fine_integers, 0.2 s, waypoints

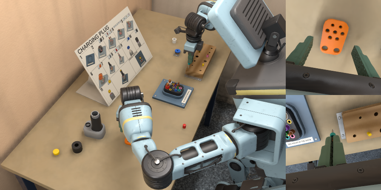R 457 -141 127, 0 -1 -100, 11 -99 1, 2. L 502 307 45, 0 -1 -100, 96 27 0, 76. Base. Camera 42 988 1091, 36 -60 -71, -86 -52 0
45679,-14100,12703,31260,1750,-31,234,50221,30670,4525,18948,24999,-52,7561,0,0,0

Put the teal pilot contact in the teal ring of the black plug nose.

44818,-8784,13703,31252,1747,-124,20,50207,30675,4527,18984,24962,-40,7561,11,49,-7
